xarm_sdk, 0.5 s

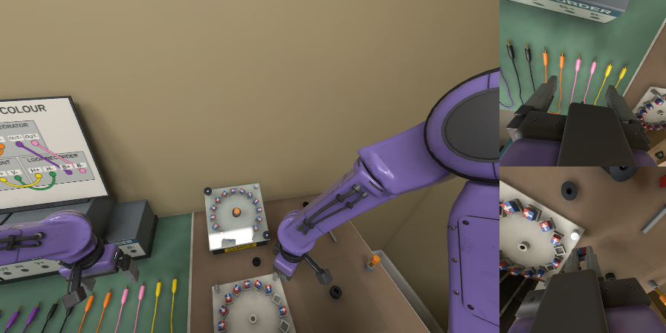R 360 -172 67, 0 0 -100, 66 -76 0, 15. L 410 280 122, 0 0 -100, 0 -100 0, 94. Base. Camera 135 -17 653, 77 -16 -62, -20 -98 0
right.set_servo_cartesian([359.6, -172.0, 67.4, 179.8, 0.0, 40.9])
right.set_gripper_position(134)
left.set_servo_cartesian([409.6, 280.1, 122.2, -179.8, -0.2, 0.0])
left.set_gripper_position(850)
base.move(0.0, 0.0, 0.0)

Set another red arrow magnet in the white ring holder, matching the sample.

right.set_servo_cartesian([317.9, -130.9, 50.9, 180.2, 0.1, 44.6])
right.set_gripper_position(0)
left.set_servo_cartesian([409.5, 280.2, 122.2, -179.9, -0.3, 0.0])
base.move(0.2, 0.0, 0.0)
